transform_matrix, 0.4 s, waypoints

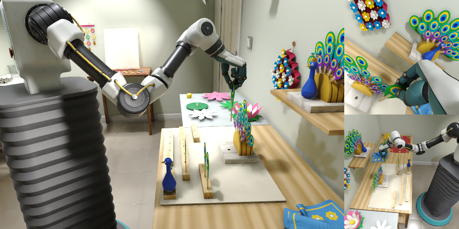R 520 -455 1111, 9 0 -100, 82 -57 8, 0, tips 15 39 124, 24 50 125, 6 51 125, -10 41 57, -22 41 52. Base. Camera -149 -1041 1332, 53 77 -35, 82 -57 -4
matrix: 0.570 0.817 0.093 0.520 0.820 -0.572 0.002 -0.455 0.055 0.076 -0.996 1.111; gripper: 0.000; thumb: 0.015 0.039 0.124; index: 0.024 0.050 0.125; middle: 0.006 0.051 0.125; ring: -0.010 0.041 0.057; little: -0.022 0.041 0.052
base: 0.000 0.000 0.000

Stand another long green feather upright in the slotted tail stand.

matrix: 0.571 0.809 0.135 0.613 0.813 -0.580 0.038 -0.457 0.109 0.089 -0.990 1.125; thumb: 0.017 0.056 0.117; index: 0.021 0.043 0.122; middle: 0.006 0.043 0.120; ring: -0.011 0.043 0.056; little: -0.021 0.041 0.051
